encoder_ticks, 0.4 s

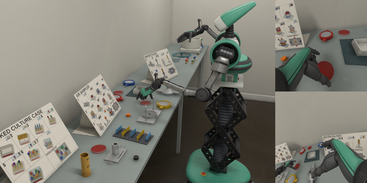R joints -24 60 58 134 93 -67 63, 382 -294 425, 27 77 -58, 94 -34 0, 96, tips 15 -12 123, 21 106 124, 4 106 125, -13 107 122, -28 104 102. L joints 17 19 -15 91 14 -58 50, 577 194 46, 18 -39 -90, -91 -42 0, 72, tips 15 12 123, 15 -105 124, 6 -44 74, -10 -40 66, -21 -39 60. Torso joints 364. Base. Camera -20 1953 828, 32 -87 -36, -94 -34 -1
1778,2733,2708,3571,3111,1288,2761,96,15,-12,123,21,106,124,4,106,125,-13,107,122,-28,104,102,2247,2267,1876,3082,2210,1386,2618,72,15,12,123,15,-105,124,6,-44,74,-10,-40,66,-21,-39,60,364,0,0,2048

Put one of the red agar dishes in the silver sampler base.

1778,2734,2708,3571,3111,1289,2761,96,15,-12,123,21,106,124,4,106,125,-13,107,122,-28,104,102,2227,2260,1872,3055,2199,1430,2618,72,15,12,123,15,-106,124,6,-44,74,-10,-41,66,-21,-39,60,364,0,0,2048
